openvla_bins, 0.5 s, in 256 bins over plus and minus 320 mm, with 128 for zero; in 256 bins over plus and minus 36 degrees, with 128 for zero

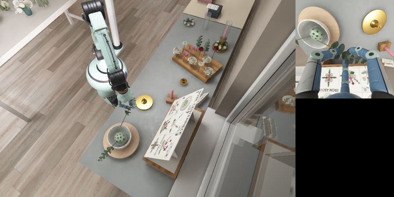R -112 42 1111, 16 58 80, 90 -41 12, 29, tips 0 -22 146, 20 10 145, -20 14 146. Base. Camera 1236, -7 -50 -87

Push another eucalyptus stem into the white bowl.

123 133 128 127 126 127 25 128 128 128 128 128 128 128 128 128 128 128 128
